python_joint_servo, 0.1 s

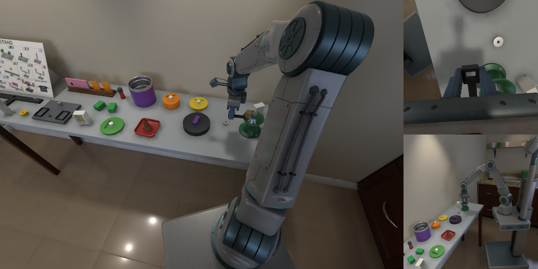R joints 41 25 30 110 -17 49 -66, 507 -140 964, 1 -1 -100, 90 -43 2, 28. Torso joints 508. Base. Head -15 51. Camera -3 131 1514, 61 -16 -78, -26 -97 0
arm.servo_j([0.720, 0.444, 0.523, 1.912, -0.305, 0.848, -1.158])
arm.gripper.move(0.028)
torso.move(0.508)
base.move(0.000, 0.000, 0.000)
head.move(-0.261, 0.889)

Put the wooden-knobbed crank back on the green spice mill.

arm.servo_j([0.794, 0.454, 0.518, 1.817, -0.286, 0.932, -1.274])
arm.gripper.move(0.000)
head.move(-0.260, 0.887)
